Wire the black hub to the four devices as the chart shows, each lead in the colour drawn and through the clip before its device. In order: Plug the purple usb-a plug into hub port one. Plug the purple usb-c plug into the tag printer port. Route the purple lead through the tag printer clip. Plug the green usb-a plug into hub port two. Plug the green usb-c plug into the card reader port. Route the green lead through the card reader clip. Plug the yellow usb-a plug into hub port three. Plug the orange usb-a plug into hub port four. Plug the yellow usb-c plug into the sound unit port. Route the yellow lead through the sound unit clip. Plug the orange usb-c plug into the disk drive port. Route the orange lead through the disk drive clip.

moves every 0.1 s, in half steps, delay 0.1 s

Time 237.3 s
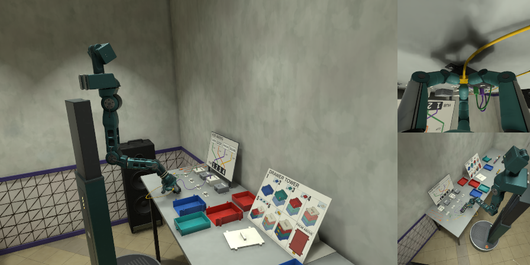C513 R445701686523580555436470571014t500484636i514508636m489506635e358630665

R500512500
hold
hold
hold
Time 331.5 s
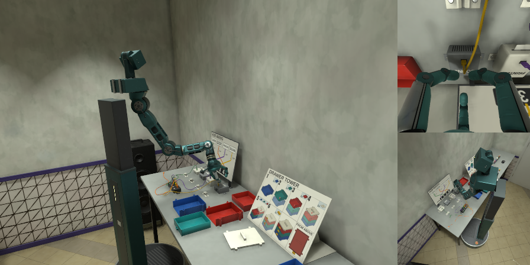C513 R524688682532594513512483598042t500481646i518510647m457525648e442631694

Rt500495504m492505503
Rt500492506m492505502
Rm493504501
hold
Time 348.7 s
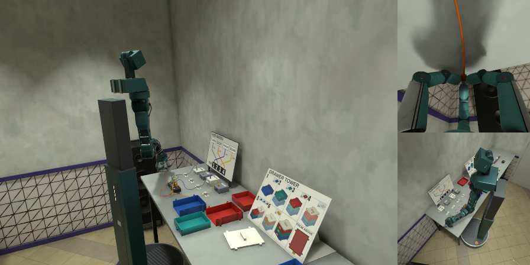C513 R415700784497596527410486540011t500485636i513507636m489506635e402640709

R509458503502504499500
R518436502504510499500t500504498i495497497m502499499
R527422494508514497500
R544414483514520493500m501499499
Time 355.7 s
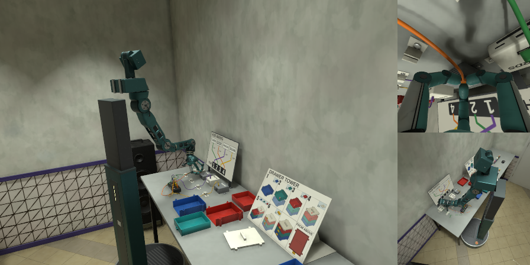C513 R491699747550585484572470563008t500486636i511507636m491505634e429632722

R493502478496450519500t500506496i493495495m503498498
R493504478496448519500t500507496i492494494m503497497
R494502480496448519500i492494494m504497497
R494502480496448519500t500507495i491493493
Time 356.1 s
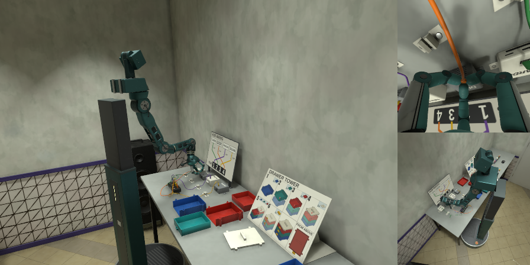C513 R490699743540592499551479584007t500487636i511507636m492505634e426635716

R496502479496448519500t500508495i491493493m505497496
R496504479495450518500i491493493m504497497
R498510489495468515500t500507496i491493494m504497497
R501518497495488510500i491493494m504497497
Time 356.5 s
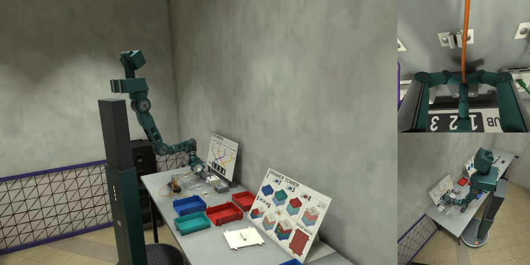C513 R489699739525596509518487597007t500487636i511506636m492504634e424636712

R505514504496498505500i492493494m504497497
R507508503i492494494m503497498
R504504502t500506496i493494494m503498498
Ri493494494m502498498
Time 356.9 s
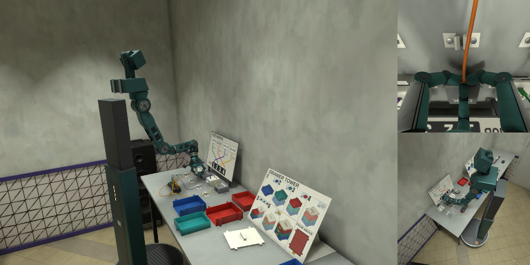C513 R489702739519598507513490599007t500487636i511506636m492504634e427635714

Ri493494494m502498498
R501502502501500502500i494494495m502498498
Ri494494495m502498498
Ri493494495m502498499
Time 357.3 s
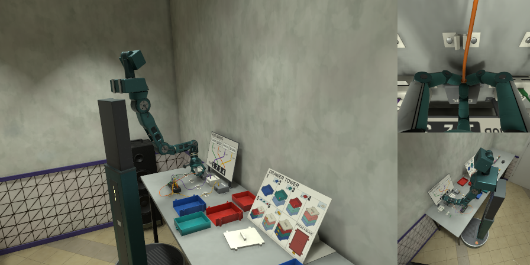C513 R489702739519598508513490599007t500487636i511506636m492504634e427635714

Ri493493494m502498498
R504502502i493493494m502498498
R508500502i493493494m502498498
R509500503i493493495m502498499
R507498503t500507495i492493494m503497498
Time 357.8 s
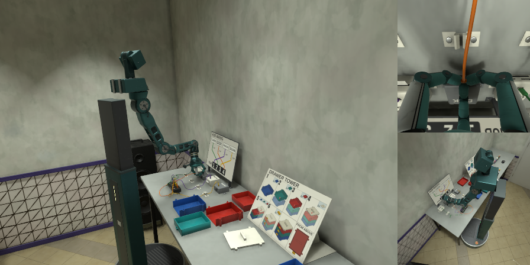C513 R490702739519598508513489599007t500487636i511506636m492504634e428635714

R506498501i492492493m503497498
R507498503499500498500i492492494m503497498
R508496502501500494500i493493494m502498498
R509492503505500492500t500506496i493493494m502498498
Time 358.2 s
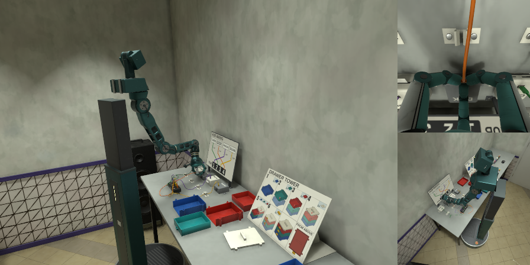C513 R491702739519598508513490599006t500487635i511506635m493504634e429634715

R512492504504500488500i493492494m501498498
R513490506506500484500i493492494m501498498
R516492506507500481500i492492494m502499498
R516496506507500481500i492492494m502499498
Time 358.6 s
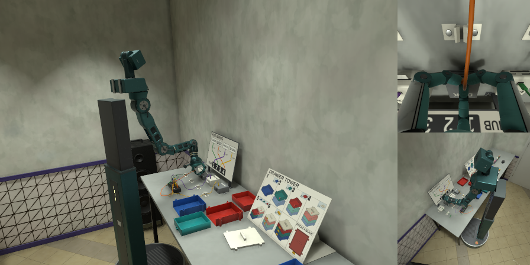C513 R492700740526596510512486598006t500487636i512507636m494503633e425636713

R512498507506500484500i492492493
R510498505506500487500i493492494
R510498505509500480500i492492493
R509498503511500473500t500507496i492492493
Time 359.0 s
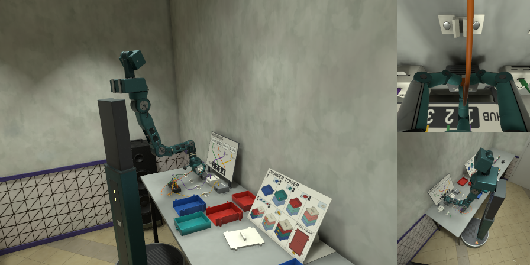C513 R493700740536592514510481598005t500487635i512507636m494503633e421637710

R507498503509500477500i491492493m503498497
R508498505507500486500i491491493
R507496503502500496500i491491493
R503492501499500503500i491491493
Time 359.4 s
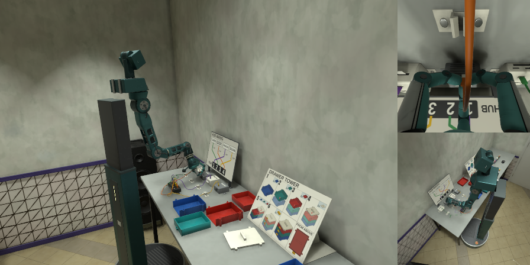C513 R494699741549585520507474596006t500487635i512507636m494503633e415639706

R503486501495500508500i491491493
R503484501495500510500i491491493
R504488499494500513500i492492493m502499499
R508490502496500512500i493492493m501499499
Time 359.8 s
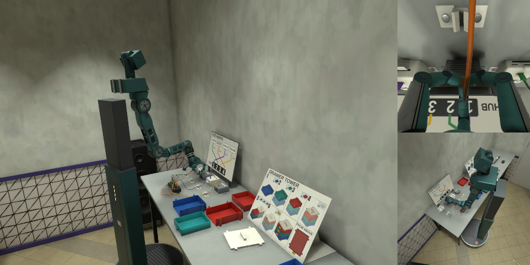C513 R494697741545588518508476597004t500487635i511506636m495503632e417639707

R507494500497500509500t500506497i493492494
Ri493493494m501500500
Ri493493494
Ri493493494m499500500
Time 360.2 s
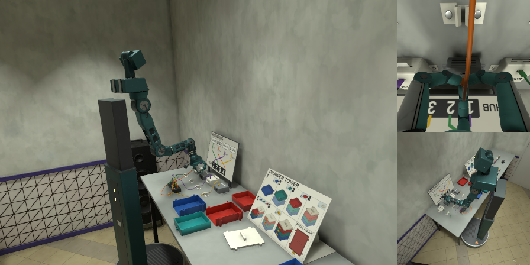C513 R495696740539591516510479597004t500487636i511506636m495503632e421637710

Rt500505497i494493494m499500500
Ri494493495
Ri494493495
Ri494493494
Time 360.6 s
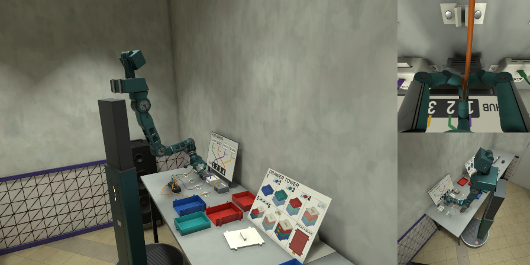C513 R495696740539591516509479597005t500487636i511507636m494503633e421637710

Rt500504497i495494495
Rt500503498i497496497m498501501
R498500501t500502499i497497498m497502502
R487502499498500508500t500503498i497496497m498501501
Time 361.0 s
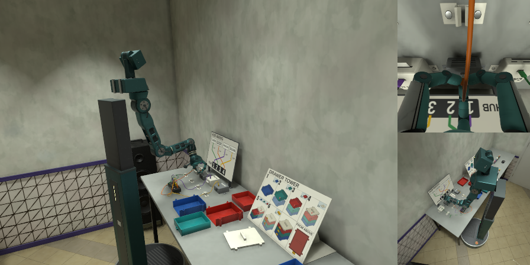C513 R495696740539591516509479597006t500487636i512507636m494504633e421637710

R475506495494500516500i496496497
R482518495494500516500t500504498i495495497m501500500
R494526499496500512500i495495497
R506518501i495495496
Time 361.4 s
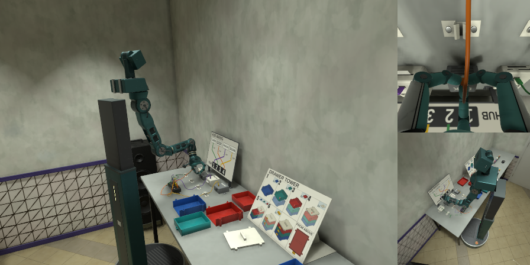C513 R491699740530595513511483598007t500487636i512507636m492504634e422637711

R510504505i496495496
R510498505501500494500i496496496
R508498505506500487500i496496497
R506498501506500487500t500503498i496496497
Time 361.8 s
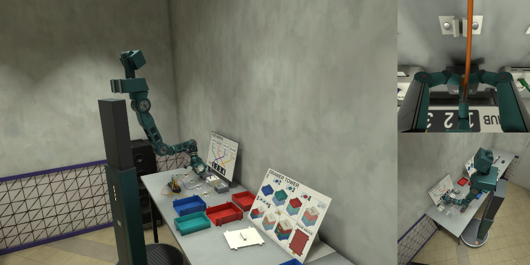C513 R493700741531594513511483598007t500487636i512507636m493504634e424636712

R504498502504500488500i496496496
R504498502507500481500i495495496
R506498501510500475500t500504497i494495495m501500499
R506498501509500477500t500505497i493494494m502499498
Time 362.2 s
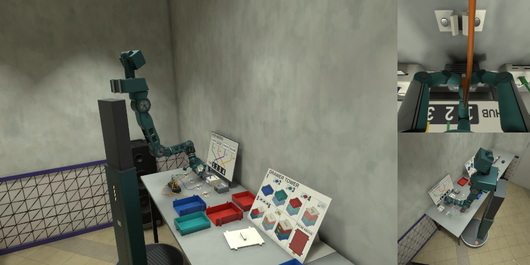C513 R494699741542589517509477597007t500487636i512507636m493504634e420638709

R504498502507500486500t500506496i492493493m503498497
R504498502507500488500t500507496i491492493m504497497
R504498502504500488500i490492492m505497496
R504498502503500491500t500507496i490492493
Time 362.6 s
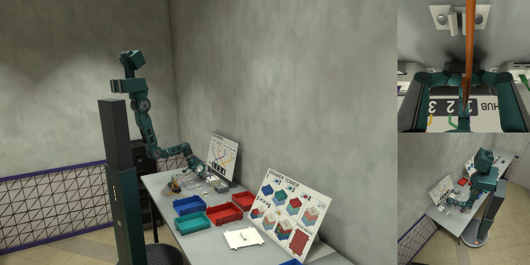C513 R494699741552583522506471596006t500487635i511507635m494504633e414639705

Ri490492493m504498497
Ri491492493
Ri491492493
Ri491492493m503498498
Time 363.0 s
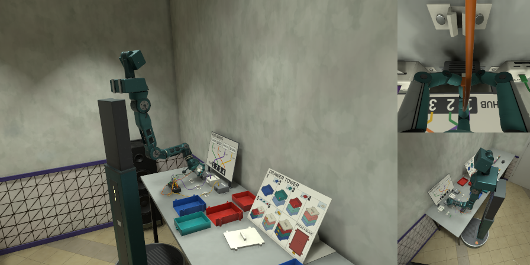C513 R494699741554581522505470595005t500487635i511506635m494503633e413640704

Ri491492493
R504498502500500500500i491492493
R501496502495500508500i491492493
R497492499494500516500i491492493
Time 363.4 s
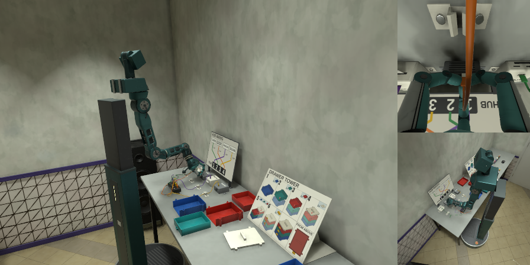C513 R494699741554581522505471595005t500487635i511506635m494503633e413640704

R498488497493500519500i492492493
R501486497494500516500t500506496i492492493m501499498
R504488499494500513500i492493493m501499499
R510490501494500513500t500506497i492493494
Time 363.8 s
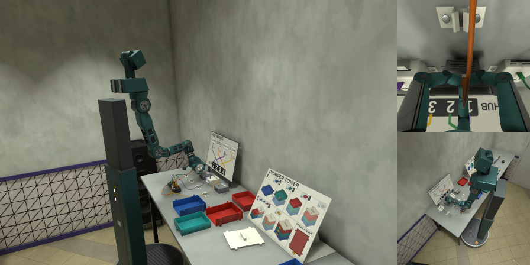C513 R494697741543588518508476597005t500487635i511507636m495503632e417639707

Ri492492494
Ri492492493
R500500500t500506496i492492493
Ri493492493m501500500
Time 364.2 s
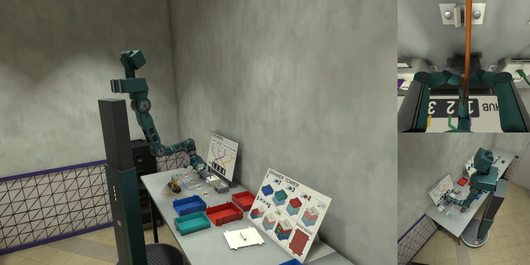C513 R495696741539591516509478597005t500487636i511506636m494503633e421638709

Ri493493493
Ri493493493
Ri493493494
Rt500505497i493493494m500499500
Ri493493494
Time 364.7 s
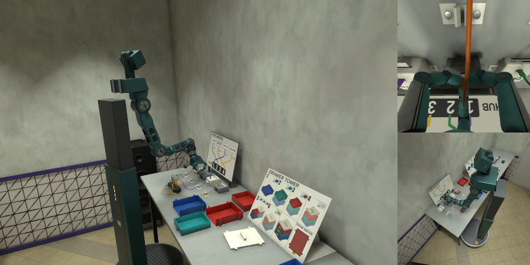C513 R495696741539590516509478597005t500487635i511507636m494503633e421638709

Ri493493494
R500500500499500503500t500507496i492492493m501499499
R507504503502500511500t500509494i489490490m504497496
R513510506504498521500i489490490m505497496
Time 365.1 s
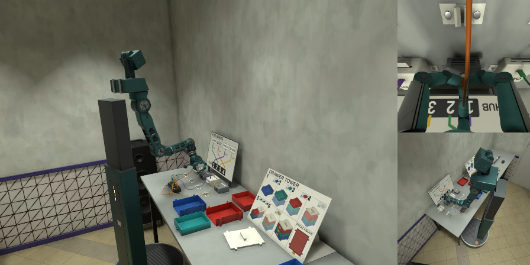C513 R495696741539591516509479597005t500487636i511507636m494503633e421637710

R516512506503498527500i489490490
R517512504503498527500i489490490m503498498
R511510502504500517500i489490490
R507508503502500506500i489490490
